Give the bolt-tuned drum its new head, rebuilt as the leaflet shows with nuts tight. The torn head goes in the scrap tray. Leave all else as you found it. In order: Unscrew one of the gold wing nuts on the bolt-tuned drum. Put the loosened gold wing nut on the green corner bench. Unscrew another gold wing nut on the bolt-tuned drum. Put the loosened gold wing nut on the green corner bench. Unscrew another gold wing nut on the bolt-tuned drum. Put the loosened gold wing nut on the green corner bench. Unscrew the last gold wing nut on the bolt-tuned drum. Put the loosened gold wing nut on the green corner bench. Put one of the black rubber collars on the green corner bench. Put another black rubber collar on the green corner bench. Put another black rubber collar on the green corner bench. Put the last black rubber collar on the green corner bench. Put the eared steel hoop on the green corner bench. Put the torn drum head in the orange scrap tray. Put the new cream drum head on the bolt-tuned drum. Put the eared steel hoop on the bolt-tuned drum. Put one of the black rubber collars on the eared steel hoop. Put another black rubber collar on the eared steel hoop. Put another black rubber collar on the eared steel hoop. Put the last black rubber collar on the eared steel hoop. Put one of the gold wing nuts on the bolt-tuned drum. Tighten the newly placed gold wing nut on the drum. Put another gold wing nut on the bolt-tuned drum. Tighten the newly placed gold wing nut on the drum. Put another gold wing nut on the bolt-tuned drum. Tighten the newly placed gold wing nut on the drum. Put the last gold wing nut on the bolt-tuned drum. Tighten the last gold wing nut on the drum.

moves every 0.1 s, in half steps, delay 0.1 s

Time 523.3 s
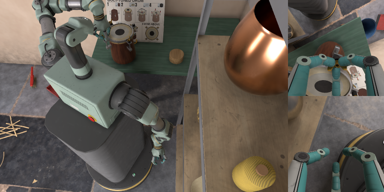C558 R512876342503591458405515527036t500474646i522513647m478513647e517754352 L432711487501600499403501524010t500514631i510495631m488493631e362655487

L496500500500642500500e500476496
L496500501500642500500i493502496
L498500501501642502500
L498500501500642500500
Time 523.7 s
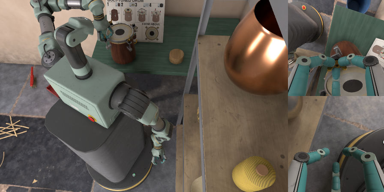C558 R512876342503591458405515527036t500474646i522513647m478513647e517754352 L432711487500600499454501589010t500514631i509495631m488493631e361651486

L499500503500642500500
L499500503500642500500
L501500502500642500500
L501500502500642500500e508480497
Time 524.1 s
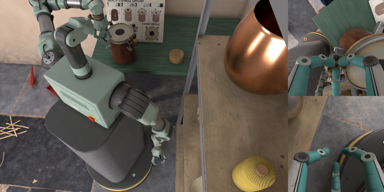C558 R512876342503591458405515527036t500474646i522513647m478513647e517754352 L431711488500600499537501593010t500514631i509494631m487493631e361649486

L501500502500642500500
L503500501502642499500
L503500501502642499500
L503500501502642499500
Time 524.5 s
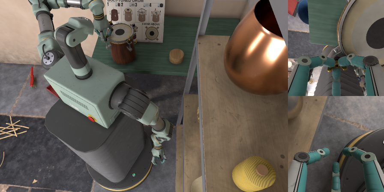C558 R512876342503591458405515527036t500474646i522513647m478513647e518754352 L431711488500600500594500533010t500514631i509494631m487493631e362646485

L504500499501642502500
L504500499500642500500e512480498
L503500497500642500500i496503497m510505494
L503500497502642499500
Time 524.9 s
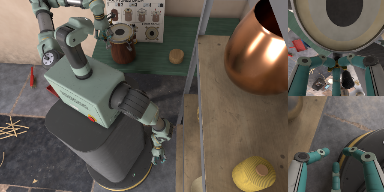C558 R512876342503591458405515527036t500474646i522513647m478513647e517754352 L432712488500600500587500450010t500514631i508494631m487494631e363643485

L503500497502642499500
L503500497502642499500
L500500496500642500500
L500500496500642500500
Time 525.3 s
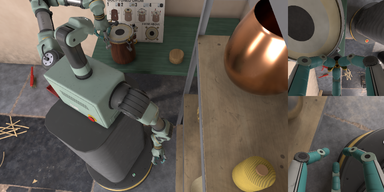C558 R512876342503591458405515527036t500474646i522513647m478513647e517754352 L433712488500600501520501402010t500514631i509495631m487494631e363641484

L500500496500642500500
L499500496500634500500e505486496
L499500496500596500500
hold
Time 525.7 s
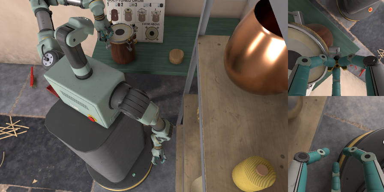C558 R512876342503591458405515527036t500474646i522513647m478513647e518754352 L433712488501600500444501417010t500514631i509495631m487494631e364638483

Lm510505493
Lm510504494
Li495502496
Lt500496498i496502497m508504495
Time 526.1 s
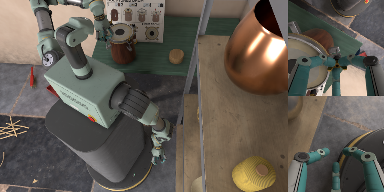C558 R512876342503591458405515527036t500474646i522513647m478513647e518754352 L433712488500600500439501421010t500514631i509495631m488493631e364638483

L499500498500498500500t500499499i498501499m503502498
L497500499500494500500t500501500i501500500m499500500
L496500500500492500500t500502500i502499500m498499500
L496500500500482500500t500503500i503498500m497498500
L495500498500444500500t500505500i503497500m496498500
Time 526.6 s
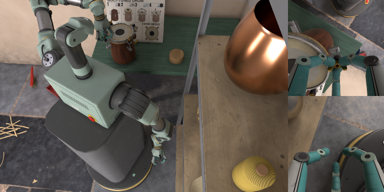C558 R512876342503591458405515527036t500474646i522513647m478513647e518754352 L433712488500600500441501419013t500516631i511495631m486492631e363638483

L495498498500398500500t500514501i514491501m489494501
L497498499499366498500t500515502i517488501m490494501
L500498500500356500500t500509501i517487501m492495501
L500498500500354500500i510492500
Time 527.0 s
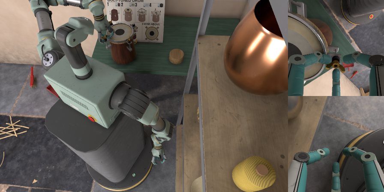C558 R512876342503591458405515527036t500474646i522513647m478513647e518754352 L432712488500600500496500400040t500530633i525486632m477487632e363641484

L499498496500354500500t500499500i500500501e501508504
L499498496502354499500i496503500
L499496496502354499500
L501496497500354500500i497502500
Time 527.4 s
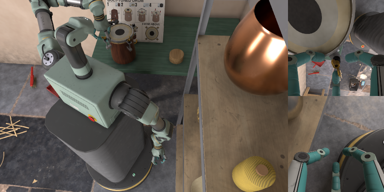C558 R512876342503591458405515527036t500474646i522513647m478513647e517754352 L432712488500600501574501433045t500530633i528484632m475486633e363642485

L501498497500354500500
L501498497500354500500
L499498498500354500500
L499496498500354500500e501512504
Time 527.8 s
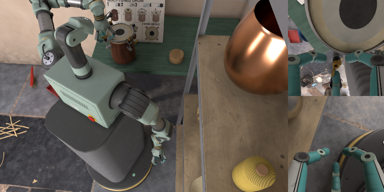C558 R512876342503591458405515527036t500474646i522513647m478513647e517754352 L432712488499600500599501515043t500530633i526485632m474485633e362646486

L499498498500354500500
L499498498500354500500
L501498497500354500500
L499498498500354500500
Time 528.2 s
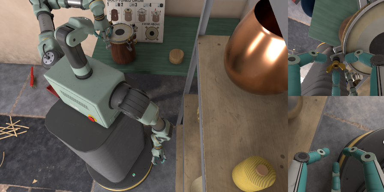C558 R512876342503591458405515527036t500474646i522513647m478513647e518754352 L432712488500600500551501586043t500530633i526485632m474485633e362649486

L499496498500354500500
L499498498500354500500e501516504
L500498496500354500500
L500498496501354502500
